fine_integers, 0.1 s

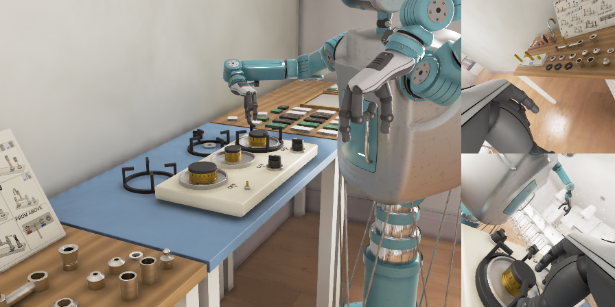R 319 -409 122, -1 44 -90, -1 90 44, 30, tips 15 16 124, 15 78 126, 6 44 74. L 389 489 343, 0 0 -100, -97 -24 0, 48, tips 15 -3 124, 15 -90 126, 6 -43 74. Base. Camera 858 1334 628, -24 -91 -33, -96 26 -2
31863,-40887,12166,131,-30546,-7042,3003,1485,1564,12446,1470,7772,12562,650,4362,7393,38935,48874,34260,24740,-19352,-50,4824,1509,-332,12448,1501,-8984,12580,619,-4328,7395,0,0,0

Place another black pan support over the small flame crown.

32525,-41834,12666,-1749,-30765,-7098,3002,1502,1501,12447,1544,7839,12560,651,4322,7349,38921,48869,34270,24741,-19352,-49,4876,1507,-314,12444,1505,-9003,12579,621,-4363,7358,-9,-15,-1
